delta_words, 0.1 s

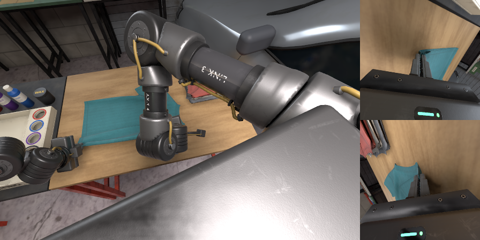R -10 604 313, 1 81 59, 23 57 -79, 4. L -396 604 228, -13 82 56, -13 -58 81, 4. Base. Head -25 60. Camera 634, 0 87 50, 100 0 0

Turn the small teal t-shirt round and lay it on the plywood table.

R right 0 tipaway 0 open 15 L right 0 tipaway 0 open 15
